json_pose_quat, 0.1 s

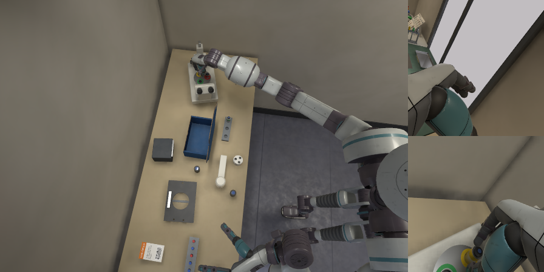R 782 -846 105, 1 -1 -100, 63 -78 1, 19, tips 19 30 153, 23 85 154, 9 53 86. L 690 180 578, 78 -42 -47, -47 -88 1, 119, tips 21 14 152, 30 -130 154, 6 -130 154. Base. Camera 709 177 1518, 2 -38 -92, -100 -2 -2
{"right": {"position": [0.782, -0.846, 0.105], "rotation": [0.004, 0.943, 0.333, 0.002], "gripper": 0.019, "thumb": [0.019, 0.030, 0.153], "index": [0.023, 0.085, 0.154], "middle": [0.009, 0.053, 0.086]}, "left": {"position": [0.690, 0.180, 0.578], "rotation": [0.132, 0.831, -0.204, 0.500], "gripper": 0.119, "thumb": [0.021, 0.014, 0.152], "index": [0.030, -0.130, 0.154], "middle": [0.006, -0.130, 0.154]}, "base": [0.000, 0.000, 0.000]}

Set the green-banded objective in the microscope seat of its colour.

{"right": {"position": [0.782, -0.846, 0.107], "thumb": [0.021, 0.030, 0.153], "index": [0.023, 0.086, 0.154], "middle": [0.009, 0.054, 0.090]}}
